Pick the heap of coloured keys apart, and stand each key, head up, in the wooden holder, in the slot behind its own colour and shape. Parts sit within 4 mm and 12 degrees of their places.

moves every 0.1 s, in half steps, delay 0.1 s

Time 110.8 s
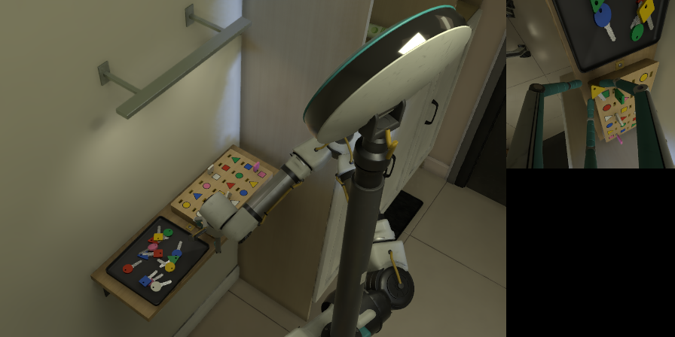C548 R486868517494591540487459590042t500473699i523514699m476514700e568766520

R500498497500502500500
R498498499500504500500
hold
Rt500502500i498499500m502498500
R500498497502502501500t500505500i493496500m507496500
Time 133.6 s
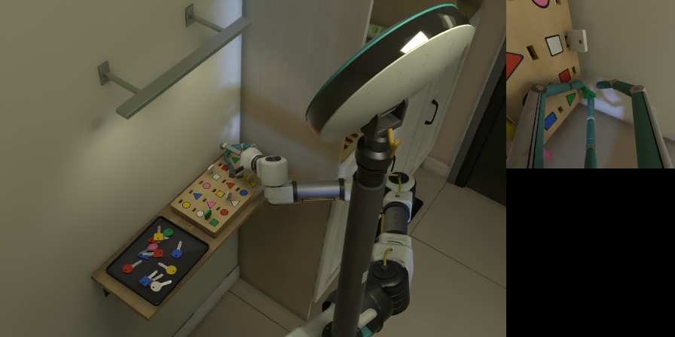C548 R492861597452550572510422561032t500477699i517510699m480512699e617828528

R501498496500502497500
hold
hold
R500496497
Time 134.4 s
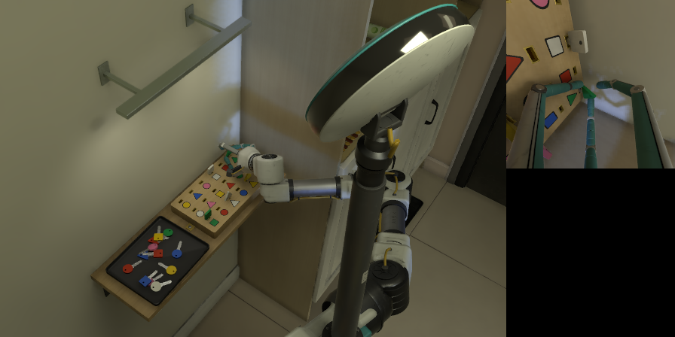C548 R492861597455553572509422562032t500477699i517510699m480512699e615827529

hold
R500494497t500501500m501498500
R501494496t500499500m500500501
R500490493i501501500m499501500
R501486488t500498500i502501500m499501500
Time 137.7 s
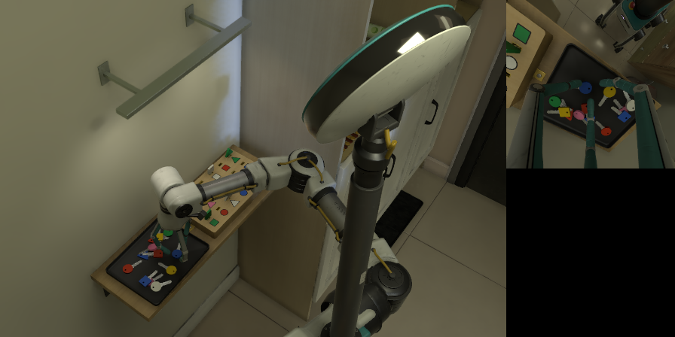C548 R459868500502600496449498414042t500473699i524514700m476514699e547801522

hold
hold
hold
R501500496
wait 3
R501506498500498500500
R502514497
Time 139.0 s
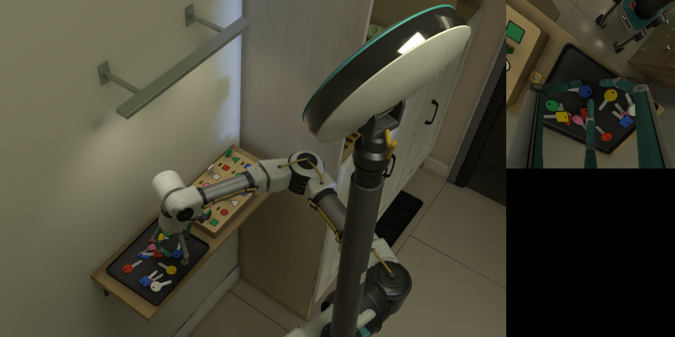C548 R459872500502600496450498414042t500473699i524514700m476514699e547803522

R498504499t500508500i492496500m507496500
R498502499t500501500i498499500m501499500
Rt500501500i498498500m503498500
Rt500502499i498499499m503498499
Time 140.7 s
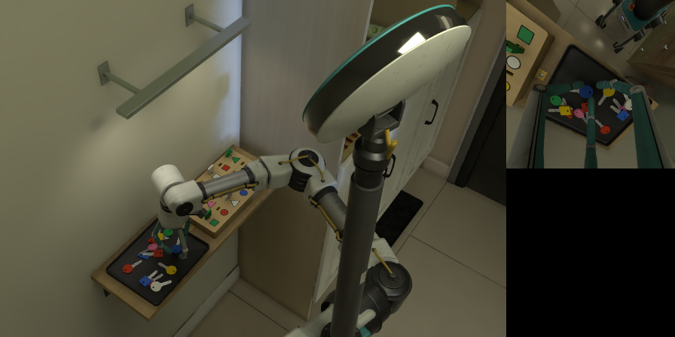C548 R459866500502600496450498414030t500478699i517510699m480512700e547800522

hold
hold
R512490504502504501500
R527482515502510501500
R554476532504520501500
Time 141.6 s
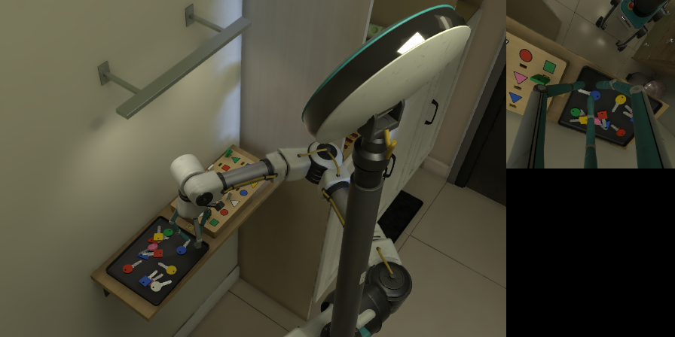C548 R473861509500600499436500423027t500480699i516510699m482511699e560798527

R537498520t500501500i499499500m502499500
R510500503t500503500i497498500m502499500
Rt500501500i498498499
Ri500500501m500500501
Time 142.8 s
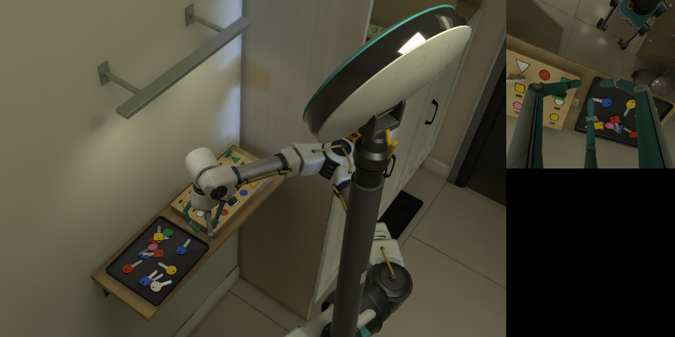C548 R480860513500600501430501428042t500472699i524514699m476514700e569796530

hold
hold
R493494492499514502500
R482492487499532502500
R455498474496554502500
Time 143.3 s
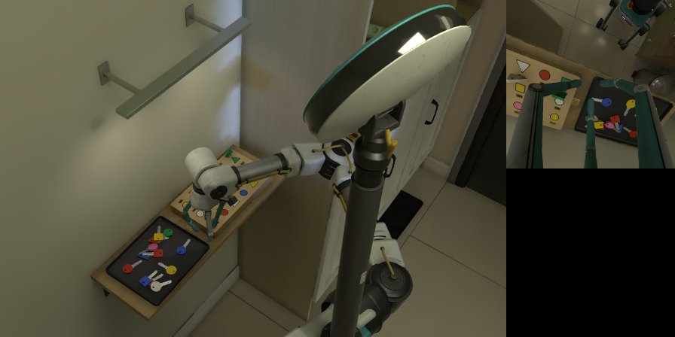C548 R479859513500600500429500430042t500472699i524514699m476514700e569796530

R427510461496570502500
R410526454496580502500e420504474
R408536453496582499500
R428536462496572499500
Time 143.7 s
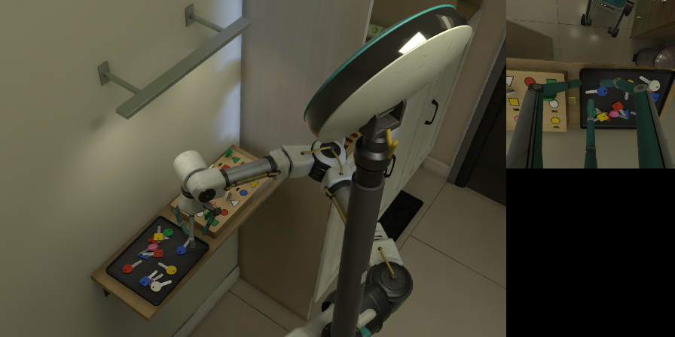C548 R469861508499600498409498460042t500472699i524514699m476514700e559796527

R455532474497556500500
R479522487499534502500
hold
R500502497
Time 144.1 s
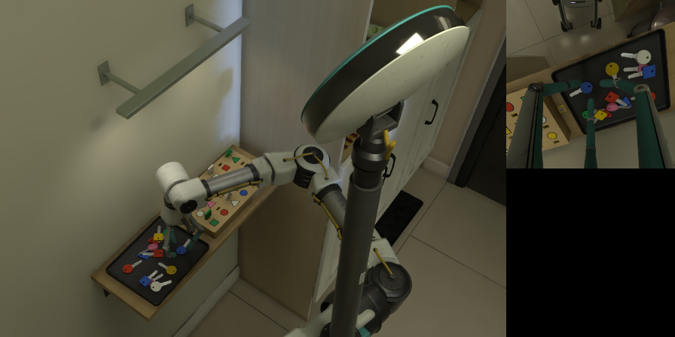C548 R460867503499600497400499494042t500472699i524514699m476514700e551798523

R500500497
hold
hold
hold
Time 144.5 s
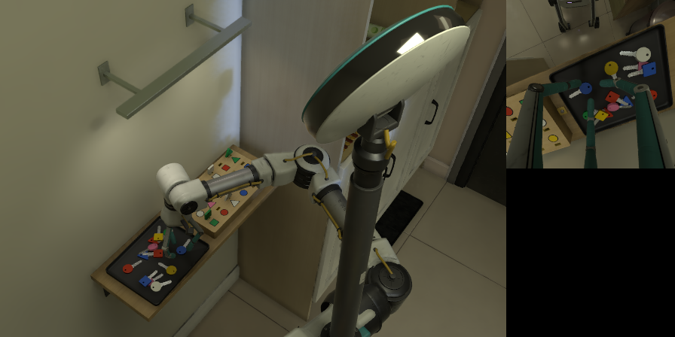C548 R459867503498600497400498496042t500472699i524514699m476514700e551798523

R500506497
R500516497
R500524497
R500526497
R501522496
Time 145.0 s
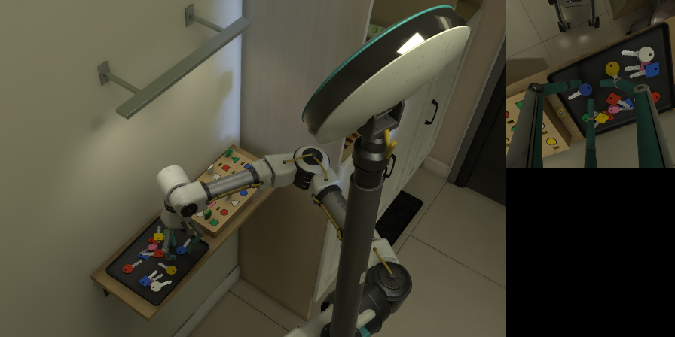C548 R459870503498600497400498496042t500472699i524514699m476514700e551799524

R501514496t500502500i498499500m502498500
R501506498t500508500i493496500m507495500
Rt500511500i491494500m509494500
Rt500501500i498499500m502499500
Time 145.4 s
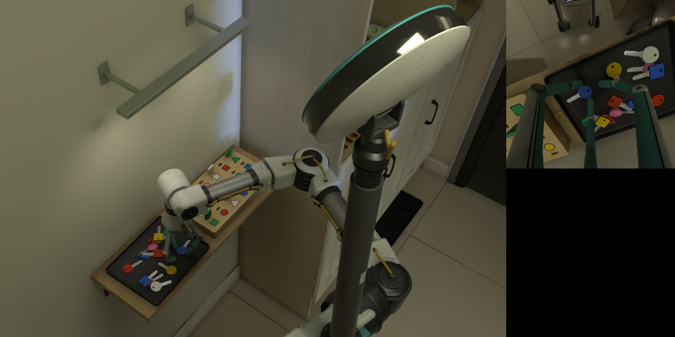C548 R459873503498600497400498496033t500477699i519512699m480512700e551801524

Rm501499499
hold
R500498497t500503499i499499499m503497499
R500496497t500503500m502497500
R500492497i499499500
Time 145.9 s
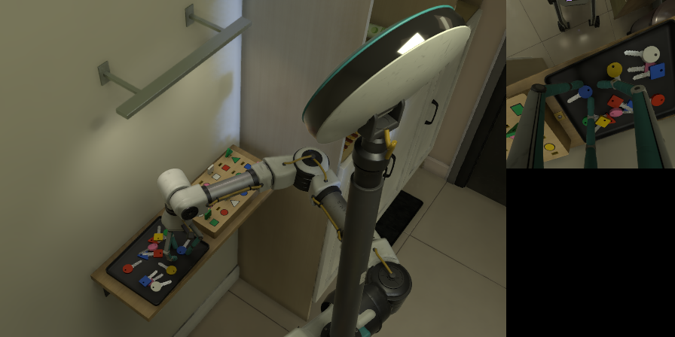C548 R459873503498600497400498496032t500477699i518511699m481512699e551801524

R500484497
R500476497
R500468497i499499500m503498499
R500464497t500501500e500480497
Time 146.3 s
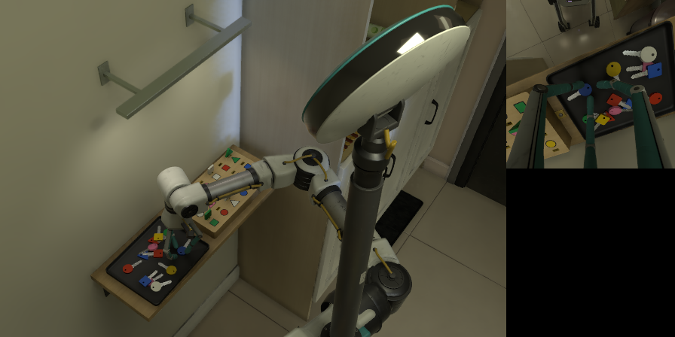C548 R459870503498600497400498496028t500479699i518510699m482509699e551800524

R500468497i499499500m502500500e500480497
R500478497t500504500i497498500m503499500
R500488497t500501500i499500500m501500500
Ri501501500
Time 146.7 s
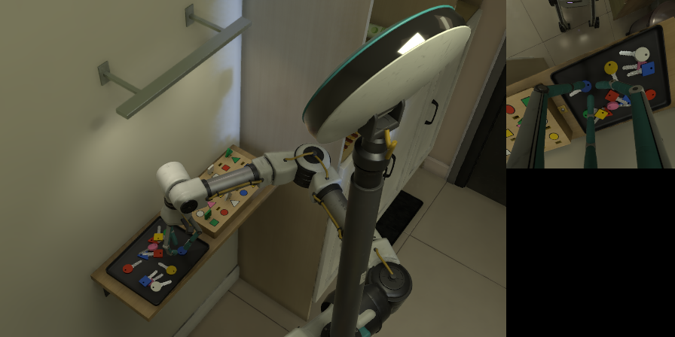C548 R459866503498600497400498496023t500481699i515509699m485509699e551797523

Rt500501500i499500500m501500500
Rm501499500
hold
R500494497t500499500i501500500m499500500
R500486497t500495500i505502500m495503500
R500484497t500491500i508505500m492505500
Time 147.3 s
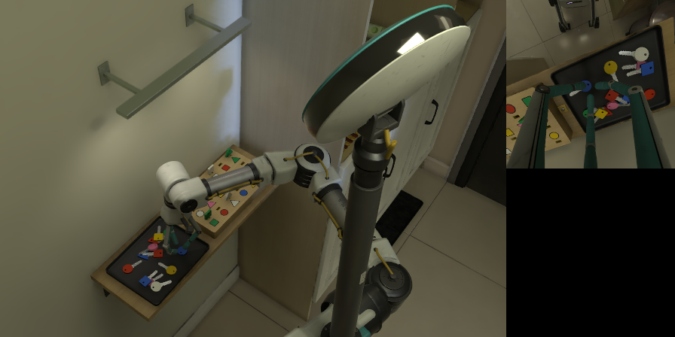C548 R459865503498600497400498496022t500482699i515509699m485508699e551797523

Rt500492500i508505500m492505500
R500494497
R500496497
hold
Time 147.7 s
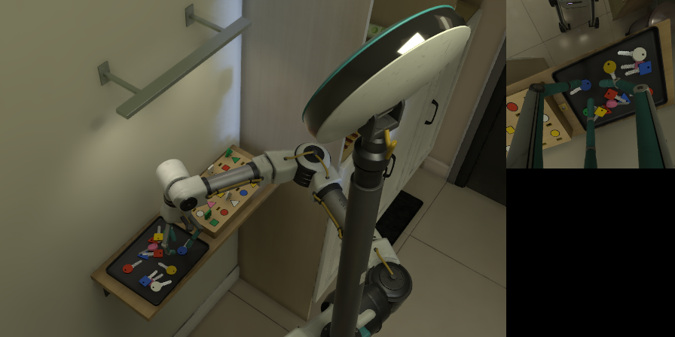C548 R459864503498600496400498496042t500473699i524514699m476514699e551796523

hold
R500498497500498500500
R501496496500484500500
R500494493502464501500
R499492487503430500500
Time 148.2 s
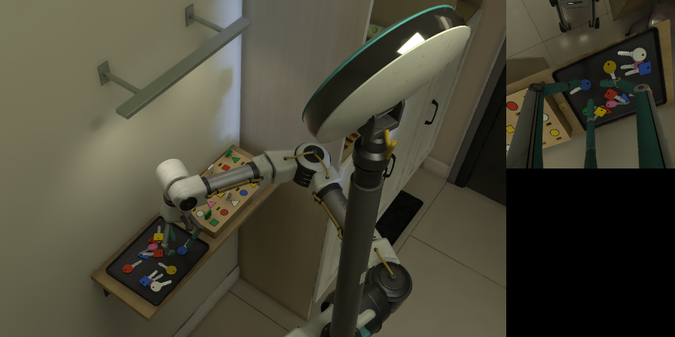C548 R459863503498600496400498491042t500473699i524514699m476514699e551796523

R497492480503400500500e489504495
R496494472503380500500e483506493
R496496465503372500500e482506491
R495500459503370500500e475512489
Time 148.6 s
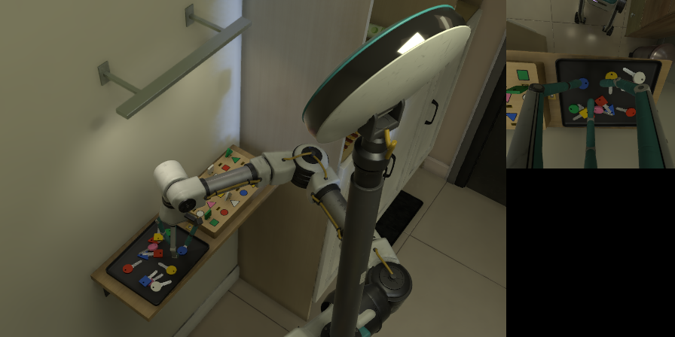C548 R459863501500600497415498447042t500473699i524514699m476514699e549797522

R495504456501368498500e474514488
R495508456501368498500e474514488
R496510458500368497500e480514490
R496512462500368497500
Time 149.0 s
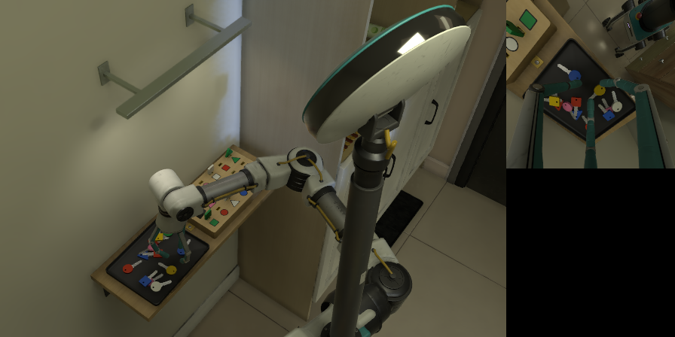C548 R458863494502600499476499403042t500473699i524514699m476514699e545798521

R496514468500374497500
R497516478500396497500
R498516486500424497500
R500512493498458499500
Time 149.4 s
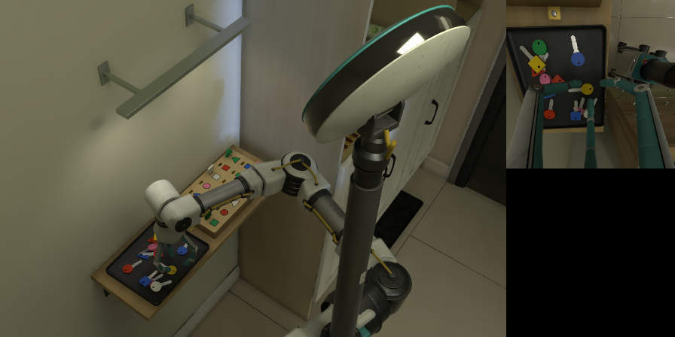C548 R458866489504600500547499412042t500473699i524514699m476514699e542801519

R501508496500480500500
R501502496500494500500
R500500497
hold
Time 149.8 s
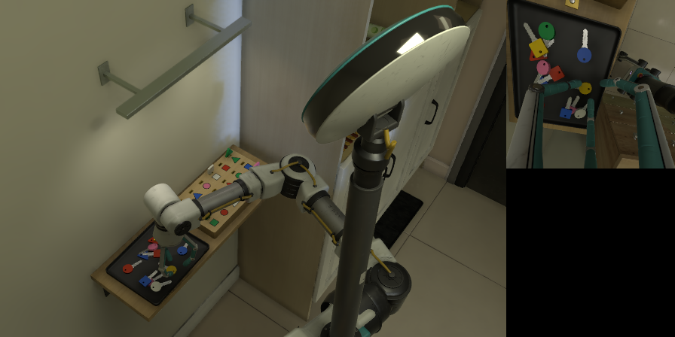C548 R458868489504600501563498422042t500473699i524514699m476514699e541803519

hold
hold
R500506497
R500514497
R500522497
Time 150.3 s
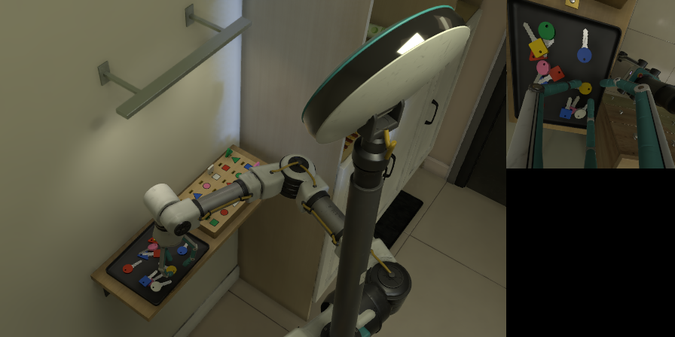C548 R458868489504600501562498422042t500473699i524514699m476514699e541803519

R501524498
R501518498
R500512497t500502500i499499500m501499500
Rt500508500i494496500m506496500
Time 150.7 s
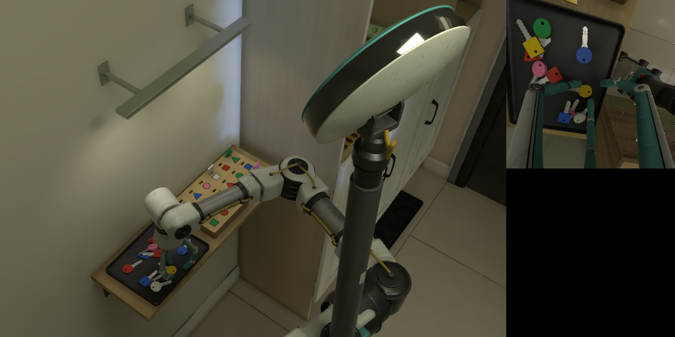C548 R458872489504600501562498422042t500473699i524514699m476514699e541805519

R498502496t500511500i491494500m509494500
Rt500501500i499499500m501499500
Rt500499499i502501500m500499499
R500500497i503502500m500499499
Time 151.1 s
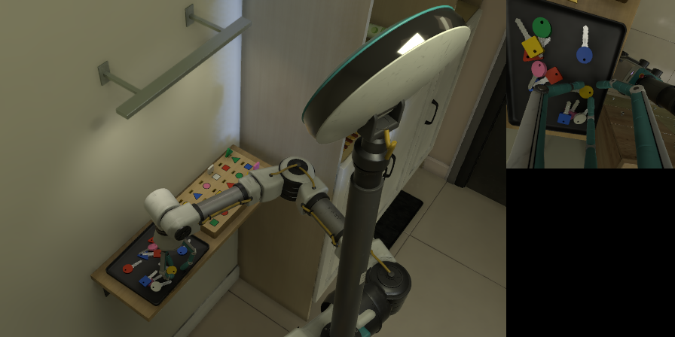C548 R458873489504600501562498422030t500479700i517510699m480512700e541806519

hold
R500494497
R500490497t500501500i499500500
R500482497
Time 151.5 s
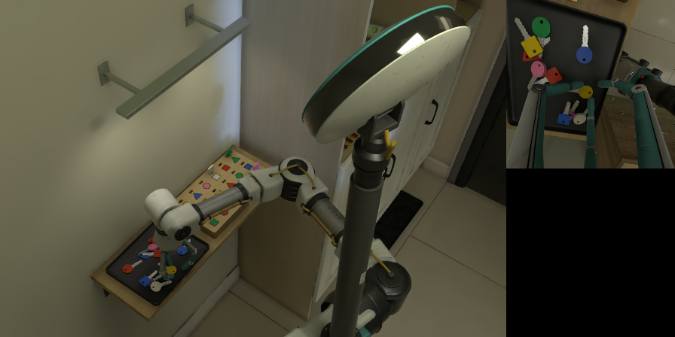C548 R458873489504600501562498422034t500477699i520511699m480512699e541806519

R500476497e503482500
R500470497m501498500
R500466497
R500470497
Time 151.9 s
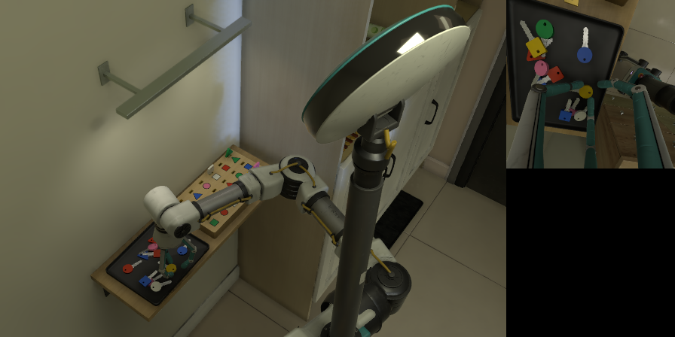C548 R458870489504600501562498422033t500477699i520511699m479512699e541803519

R500476497
R500486497
R500492497
hold
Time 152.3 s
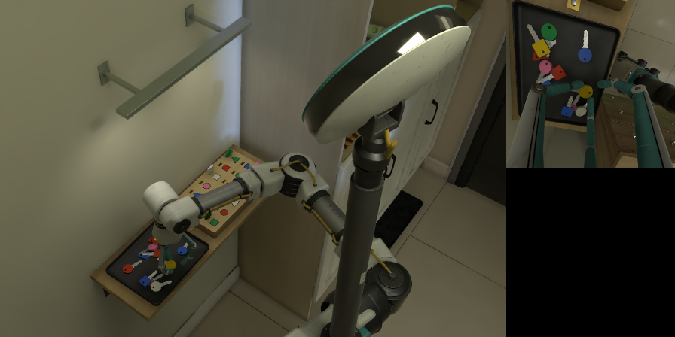C548 R458865489504600501562498422033t500477699i520511699m479512699e541801518

hold
hold
R508492503502516501500
R518486513502536501500
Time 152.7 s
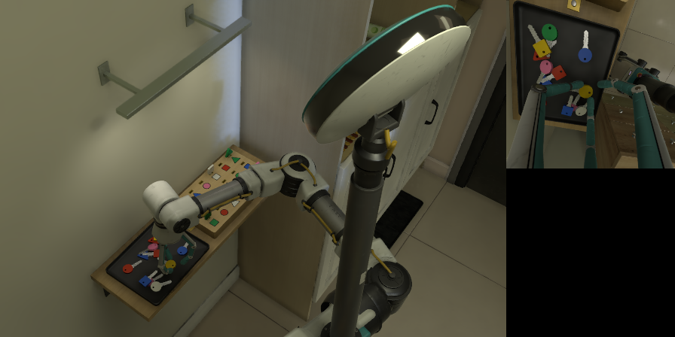C548 R458865489504600501561498421033t500477699i520511699m479512699e541801518

R540480537503570502500
R562478561505598504500e576482538
R579478578506614505500
R591482586504618505500
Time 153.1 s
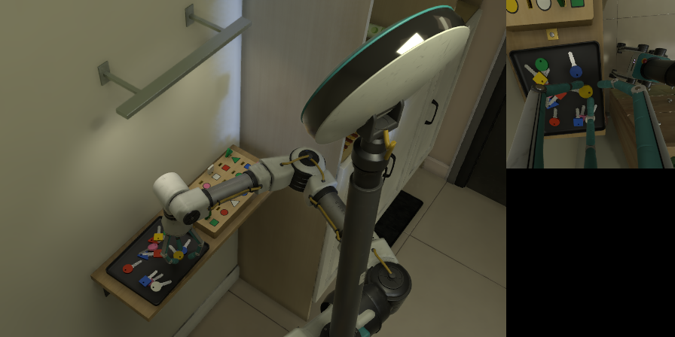C548 R465862496503600501525501403033t500477699i520511699m479512699e548800522

R594492589504620505500
R591500586504622505500
R574512572504622505500e595502525
R555522553502614504500e570504516
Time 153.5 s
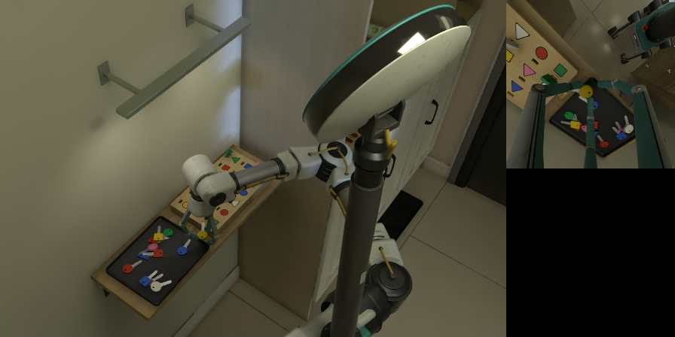C548 R480861511500600502456502410033t500477699i520511699m479512699e567798529

R532524528500580503500
R515522511502542501500
R503514500
hold
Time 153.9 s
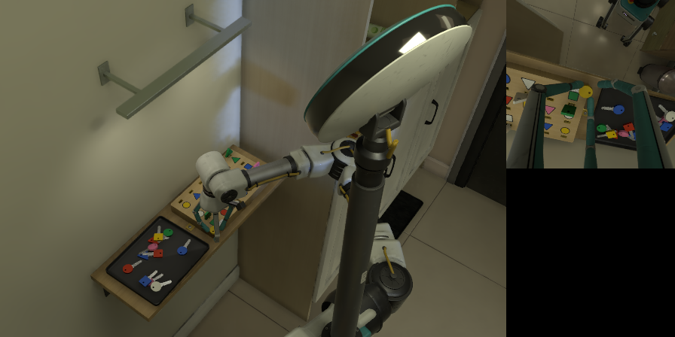C548 R486866517500600503422501437033t500477699i520511699m479512699e576799531

R500502497
hold
R500500497
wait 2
R500494497
R498486499500504503500
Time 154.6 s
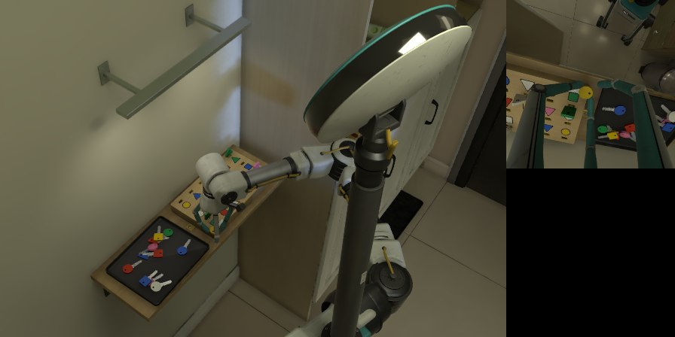C548 R486866517500600503422502438033t500477699i520511699m479512699e576799531

R495464504508518513500
R488442509515538526500
R479432519521558543500
R470434528521570555500
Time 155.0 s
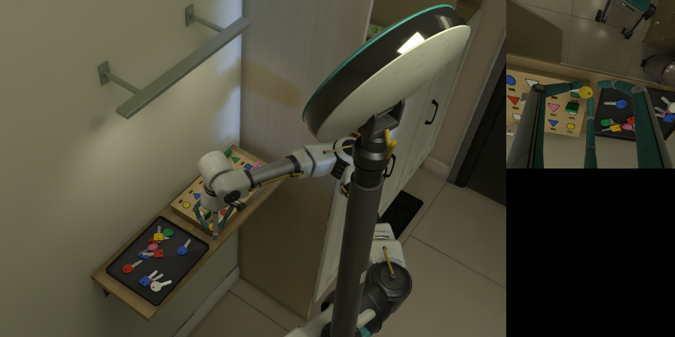C548 R484862518494600507416499445033t500477699i520511699m479512699e578798532

R460444538519576566500
R451450546514578572500
R445458551508576578500
R441466553502572581500
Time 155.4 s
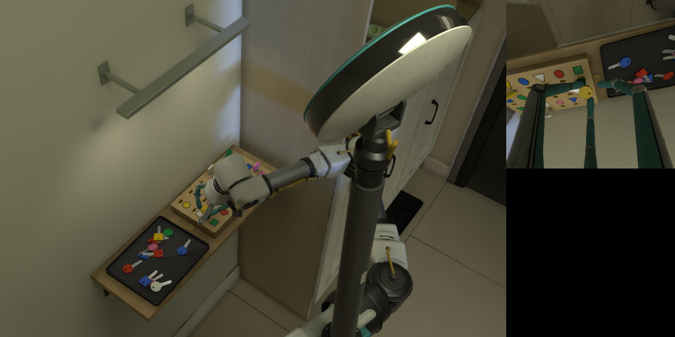C548 R476851526467591527406471483033t500477699i519511699m479512699e587799533

R441476556496566586500e536578504
R441486556493560591500
R444498553489554593500
R447510548485548595500
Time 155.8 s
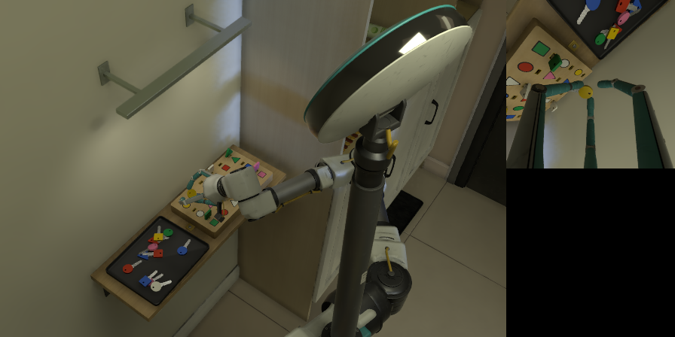C548 R465846537443569545430430518033t500477699i519511699m479512699e591811534

R456524540482540599500
R465536531480532595500e529658464
R480544517486520569500e523624465
R488544509493510540500e516578475
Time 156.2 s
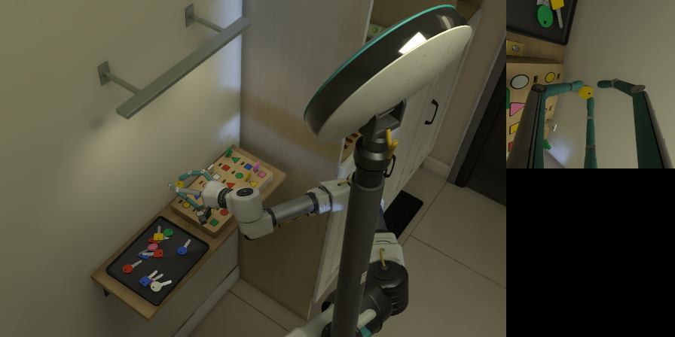C548 R456847546426538556484409539033t500477699i519511699m479512699e594835530

R494532501
R497520500
hold
R500504497
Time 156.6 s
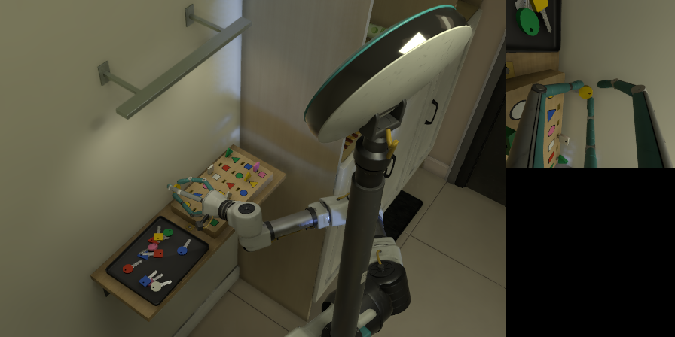C548 R454852548423526559501409542033t500477699i519511699m479512699e596845527

hold
hold
hold
R501498496502500501500t500502500m502499500
R502500494502500504500i499499500
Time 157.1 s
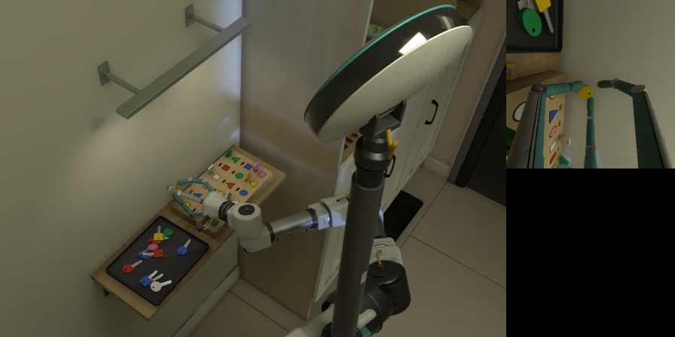C548 R454853548423526559501409542033t500477699i519511699m479512699e596845527

R502508494t500503500m503498499
R502514497i498499500m503497499
Rm504496499
R501506496t500503499
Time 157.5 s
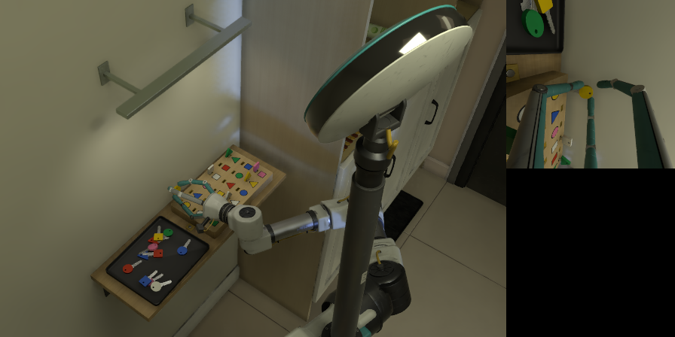C548 R454854547423524559503409541032t500478700i518511699m480512699e597847526

hold
hold
hold
hold
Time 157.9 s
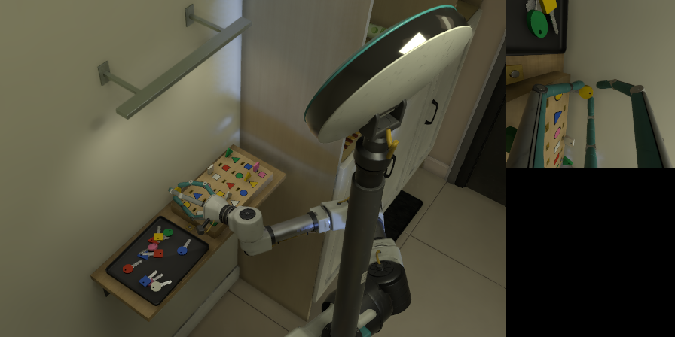C548 R454855547423524559503409541031t500478699i517510699m480512699e597848526

R501498496500502500500
R502498494503506500500
R505502489506514502500
R506504485506520505500
R505508484504526501500
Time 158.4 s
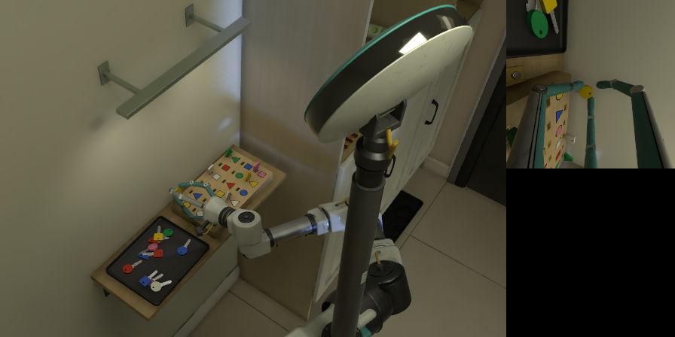C548 R455856547426523563505408539031t500478699i517510699m480512699e596849525

R502510487499526494500e445518490
R497508490491528486500e432502495
R492506494485528479500
R489504495482530474500
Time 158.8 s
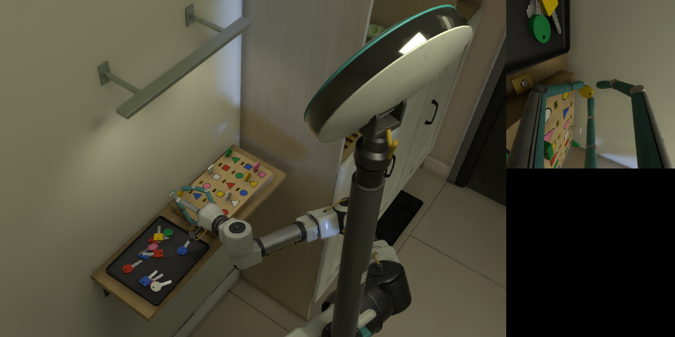C548 R456858546437527573508409540031t500478699i517510699m480512699e587853524

R489504495480528473500
R491500496483526475500
R494500495487520481500
R497498498492512487500
